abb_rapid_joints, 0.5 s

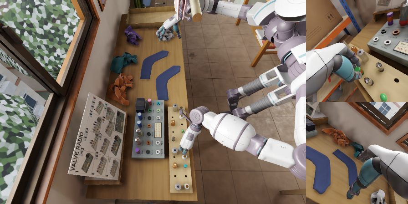R joints 87 58 -39 119 -123 92 -135, 708 -295 1052, 0 0 -100, 100 0 0, 119, tips 21 -14 152, 30 130 154, 6 130 155. L joints 124 68 -110 113 50 -89 114, 686 463 863, 0 0 -100, -44 -90 0, 17, tips 22 -39 154, 33 -77 154, 9 -76 155. Torso joints 398. Base. Camera 817 735 1867, 4 -51 -86, -100 4 -7
T_ROB_R: MoveAbsJ [87.3,58.2,-39.0,119.2,-123.2,92.1,-135.2], vmax, fine, tool0;
T_ROB_R: g_MoveTo 119.0;
T_ROB_R: Set_thumb [21.3,-13.6,151.9];
T_ROB_R: Set_index [30.0,129.6,153.6];
T_ROB_R: Set_middle [5.7,130.3,154.5];
T_ROB_L: MoveAbsJ [124.2,68.2,-109.6,112.8,50.2,-88.8,113.8], vmax, fine, tool0;
T_ROB_L: g_MoveTo 17.4;
T_ROB_L: Set_thumb [21.8,-38.9,153.6];
T_ROB_L: Set_index [33.4,-76.9,154.4];
T_ROB_L: Set_middle [9.2,-76.5,154.8];
Set_torso [398.3];
Set_base [0.0,0.0,0.0];

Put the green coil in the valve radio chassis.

T_ROB_L: MoveAbsJ [124.1,68.2,-109.6,112.8,50.1,-88.7,113.8], vmax, fine, tool0;
T_ROB_L: g_MoveTo 0.4;
T_ROB_L: Set_thumb [21.7,-48.0,151.4];
T_ROB_L: Set_index [33.4,-75.3,153.5];
T_ROB_L: Set_middle [9.0,-71.9,153.6];
Set_base [0.0,0.1,0.0];
